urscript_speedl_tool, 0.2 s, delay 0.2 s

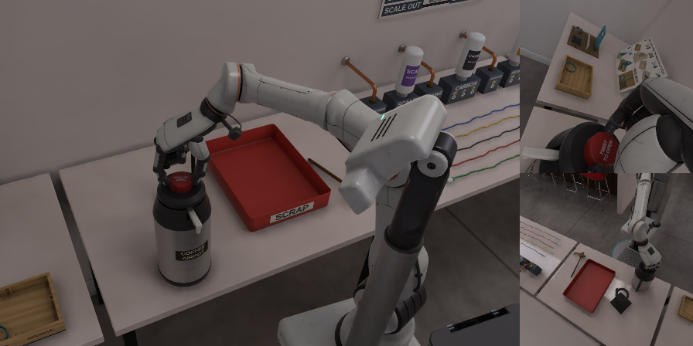R -133 873 922, 1 100 -2, -99 0 -13, 28, tips 20 33 176, 21 101 178, 9 64 89, -14 61 80, -31 59 72. Base. Camera 1986, 5 67 74, 100 -7 0

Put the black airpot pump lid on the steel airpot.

speedl(in_tool([-0.002, 0.002, 0.004, -0.02, 0.01, 0.99]), a=5)
rq_move(231)
set_thumb([0.000, 0.000, 0.000])
set_index([0.000, 0.000, 0.000])
set_middle([0.000, 0.000, 0.000])
set_ring([0.000, 0.000, 0.000])
set_little([0.000, 0.000, 0.000])
set_base([0.000, 0.000, 0.00])
